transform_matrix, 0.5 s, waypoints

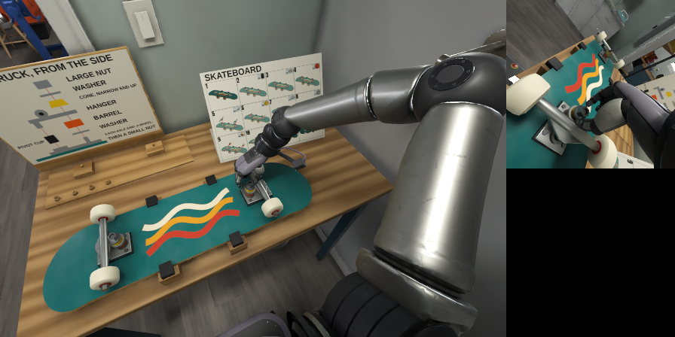R 442 -172 124, 1 -1 -100, 7 100 -1, 15, tips 12 20 104, 13 59 105, 6 37 62, -8 34 55. Base. Head -25 52. Camera 119 -34 637, 56 -26 -79, -42 -91 0
matrix: -0.997 0.074 0.011 0.442 0.074 0.997 -0.007 -0.172 -0.011 -0.007 -1.000 0.124; gripper: 0.015; thumb: 0.012 0.020 0.104; index: 0.013 0.059 0.105; middle: 0.006 0.037 0.062; ring: -0.008 0.034 0.055
base: 0.000 0.000 0.000
head: -0.435 0.906

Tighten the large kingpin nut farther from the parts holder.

matrix: -0.742 -0.671 0.002 0.441 -0.671 0.742 0.002 -0.172 -0.003 0.001 -1.000 0.124; thumb: 0.012 0.021 0.104; index: 0.012 0.059 0.105; middle: 0.005 0.037 0.062
